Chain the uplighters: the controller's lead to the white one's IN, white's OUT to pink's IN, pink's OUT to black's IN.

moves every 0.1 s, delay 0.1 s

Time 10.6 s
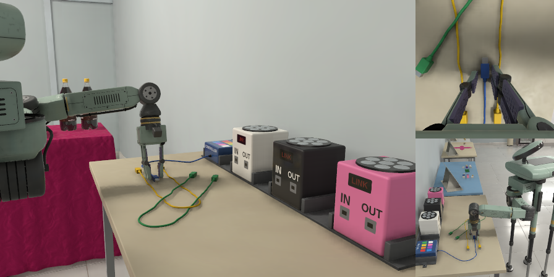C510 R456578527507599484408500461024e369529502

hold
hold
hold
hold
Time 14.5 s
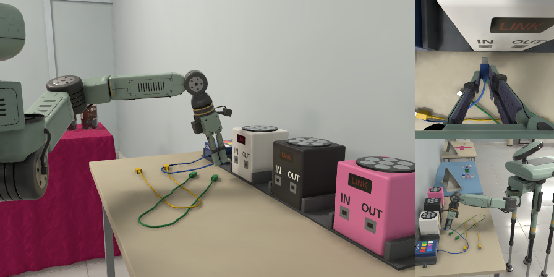C510 R506566528527596512539500408016e401516505

R505499502498500504500
R505499502499500504500
R505499502499500504500
R505500502499500504500
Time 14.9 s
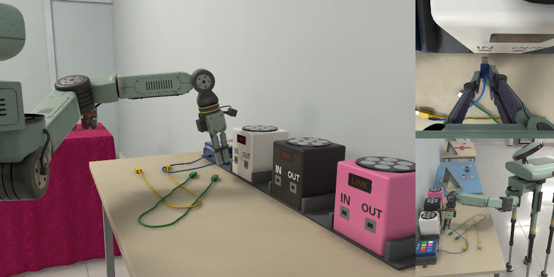C510 R509566529522597509539500408016e406516505

R505499502499499503500
R506499502499499503500
R505499502
R505500502
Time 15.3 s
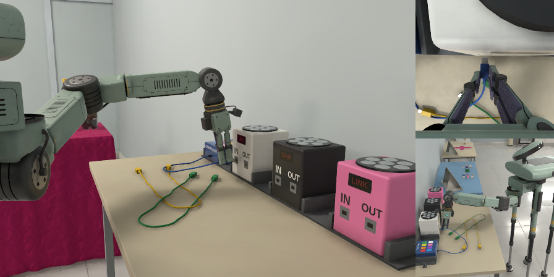C510 R511566530517598507539500408016e412515505

R505500502
R505500502
R506500502
R507500503
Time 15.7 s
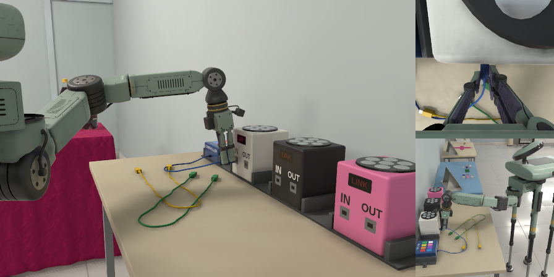C510 R512566531517598507539500408016e415516504

R507500503
R508500503
R509501504
R510501504
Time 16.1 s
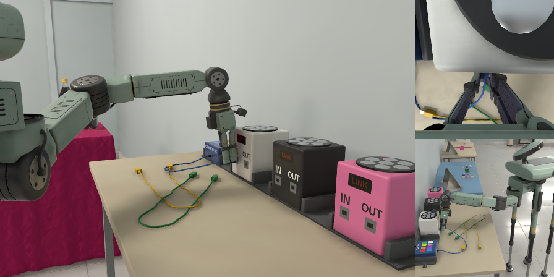C510 R514566532516599507540500408016e418516504

R509501503
R510501504
R501501500500500499500
R500501500501500498500
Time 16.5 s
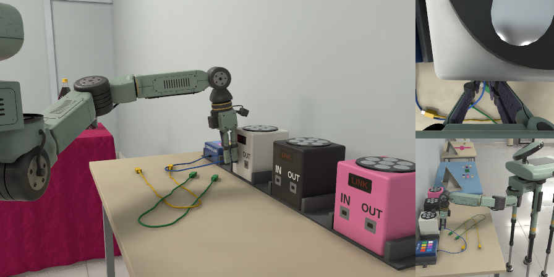C510 R515565532514599506539500408016e420516504

R501501500
hold
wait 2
R500501499500500498500
R499501499
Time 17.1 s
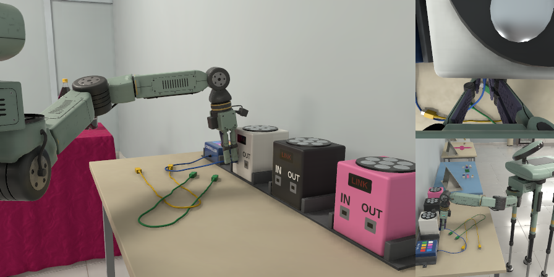C510 R515566532516599507539500408016e418516504

hold
hold
R499500499500500501514
hold
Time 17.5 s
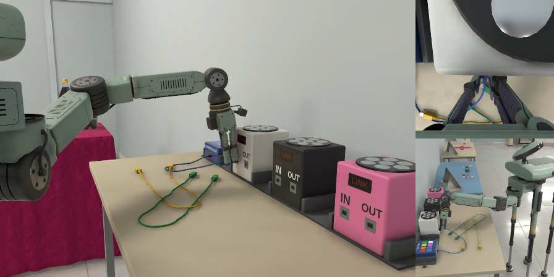C510 R515566532518598507539500408016e417516504

hold
hold
R500500500
hold
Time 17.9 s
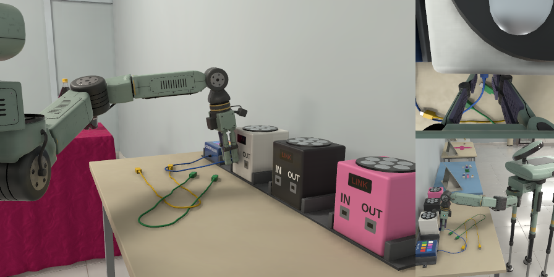C510 R514566532517598507539500408030e417516504

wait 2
R497490499
R493480496500498500500
R489477492500490500500e491494499
R488482488499480500500e490497500
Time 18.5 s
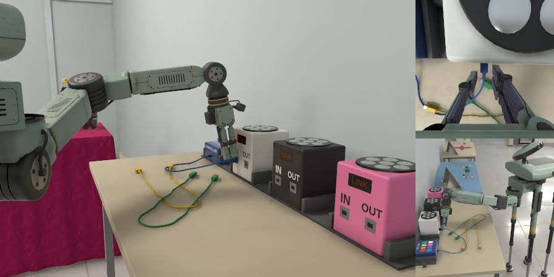C510 R512560530517598508541500409030e416514504

R488490485499472500500e490503502
R488495483500469500500e492500501
R489499484499469500500e494496499
R490499485499470500500e497500500
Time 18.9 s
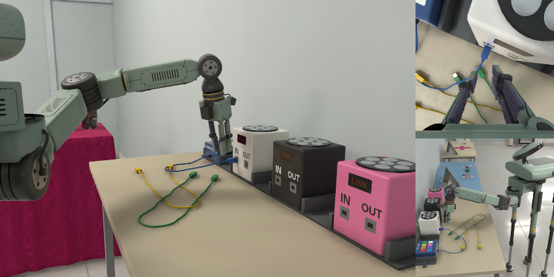C510 R507556524513598514574499433030e412514504

R491500487499474500500e499502501
R492502488499476500500e499499500
R494507491499480500500
R496514495500484501500
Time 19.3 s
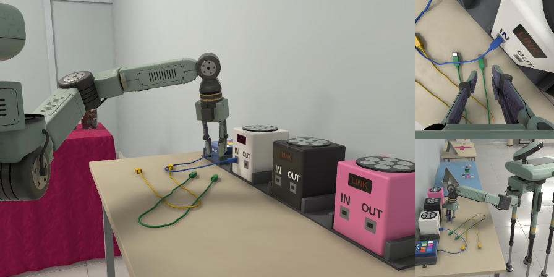C510 R504557518508598516594499465030e410513504

R498518499500490501500
R500518500500495500500
R500514501499497500500
R500511501
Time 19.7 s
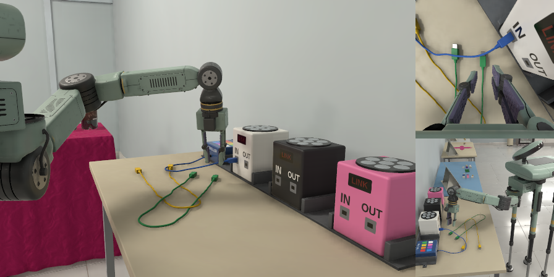C510 R503564518505598517598499478030e410514504

hold
R500502500
hold
hold
R500509503
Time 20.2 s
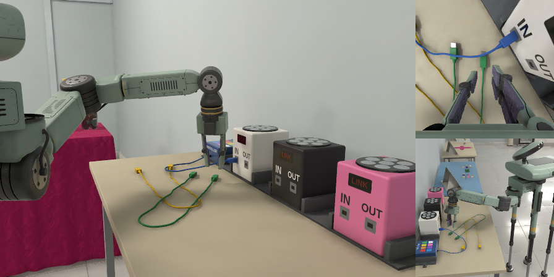C510 R503566518504599517598499479030e410515505

R500518506501501500500
R500523507500502500500
R499521507
R500517505
